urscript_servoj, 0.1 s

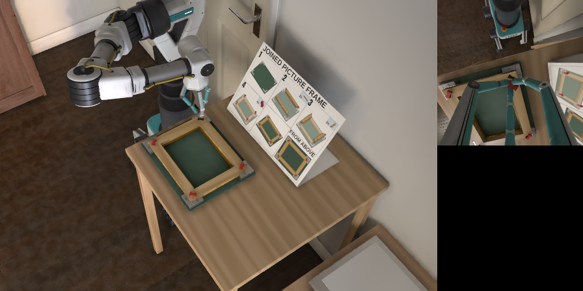R joints 119 42 -103 131 -77 79 -140, 340 -77 927, 3 3 -100, 68 73 4, 4, tips 0 -7 198, 8 4 199, -8 5 199. Torso joints 268. Base. Camera 1371 -647 2322, -50 32 -81, 53 85 1
servoj([2.0797, 0.7287, -1.7978, 2.2876, -1.3511, 1.3870, -2.4499])
rq_move(249)
set_thumb([0.000, -0.007, 0.198])
set_index([0.008, 0.004, 0.199])
set_middle([-0.008, 0.005, 0.199])
set_torso([0.268])
set_base([0.000, 0.000, 0.0000])

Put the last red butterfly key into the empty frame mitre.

servoj([2.0663, 0.7265, -1.8045, 2.2922, -1.3650, 1.3743, -2.4429])
rq_move(238)
set_thumb([0.000, 0.009, 0.192])
set_index([-0.012, -0.007, 0.189])
set_middle([0.013, -0.007, 0.189])
set_base([0.000, 0.000, 0.0003])
